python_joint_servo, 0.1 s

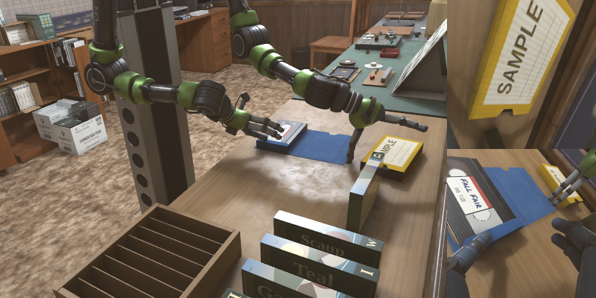R joints -9 -22 112 43 -81 4, 409 -34 68, 67 53 -52, 74 -43 51, 80, tips 0 -49 146, 12 48 147, -12 48 147. L joints -25 22 60 -72 -41 -99, 716 57 54, 51 14 -85, 81 23 53, 126, tips 0 103 127, 12 -98 132, -12 -101 130. Torso joints 622. Base. Camera 880 -881 541, -54 70 -47, 81 57 -8
right.servo_j([-0.162, -0.386, 1.947, 0.744, -1.422, 0.067])
right.gripper.move(0.080)
right.move_thumb(0.000, -0.049, 0.146)
right.move_index(0.012, 0.048, 0.147)
right.move_middle(-0.012, 0.048, 0.147)
left.servo_j([-0.429, 0.386, 1.045, -1.251, -0.707, -1.721])
left.gripper.move(0.126)
left.move_thumb(0.000, 0.103, 0.127)
left.move_index(0.012, -0.098, 0.132)
left.move_middle(-0.012, -0.101, 0.130)
torso.move(0.622)
base.move(0.000, 0.000, 0.000)

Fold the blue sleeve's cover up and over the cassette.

right.servo_j([-0.175, -0.389, 1.937, 0.724, -1.396, 0.065])
right.gripper.move(0.090)
right.move_thumb(0.000, -0.059, 0.145)
left.servo_j([-0.431, 0.361, 1.140, -1.178, -0.733, -1.821])
left.move_thumb(0.000, 0.103, 0.126)
left.move_index(0.012, -0.104, 0.127)
left.move_middle(-0.012, -0.103, 0.129)
